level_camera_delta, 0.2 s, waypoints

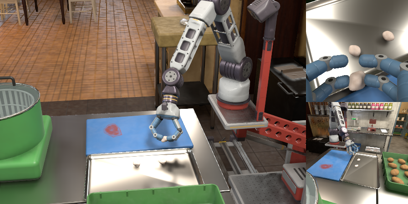R 37 800 1311, -16 80 -58, -96 0 26, 14, tips 18 -20 129, 18 11 128, -18 18 131, -18 -18 130. Camera 1776, 0 43 90, 100 1 0

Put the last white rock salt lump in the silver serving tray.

R509499443499492501500t500499501i500501500m500493497r500506498
